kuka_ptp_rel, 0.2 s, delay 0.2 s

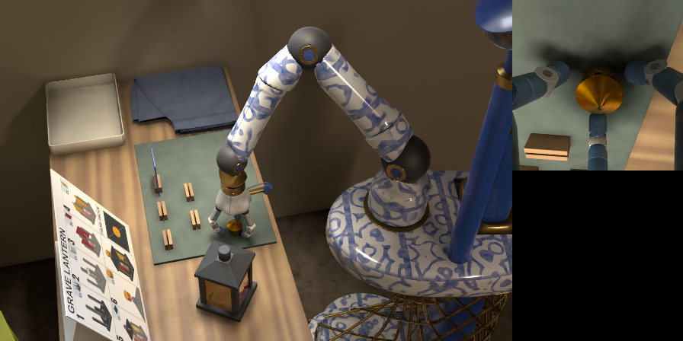R joints 32 42 31 118 -43 31 -46, 458 -49 850, 0 -1 -100, 22 97 -1, 54, tips 0 -35 147, 30 17 147, -30 18 146. Torso joints 576. Base. Camera 426 1212 2384, -1 -69 -73, -100 3 -1

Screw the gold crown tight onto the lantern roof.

GRIP(42.9)
SET_thumb({thumb_x 0.0, thumb_y 6.1, thumb_z 0.0})
SET_index({index_x -4.7, index_y -2.3, index_z 0.2})
SET_middle({middle_x 4.0, middle_y -3.1, middle_z 0.1})
